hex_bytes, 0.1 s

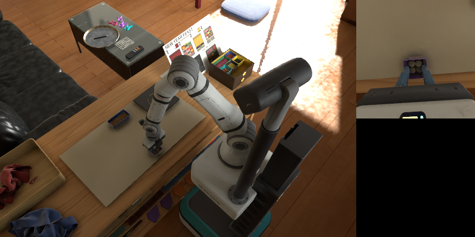R -119 1261 725, 0 100 0, 68 0 73, 34. Base. Camera 1308, 0 81 59, 100 0 0

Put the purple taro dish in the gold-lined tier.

8008007A9800800800A7A800800800
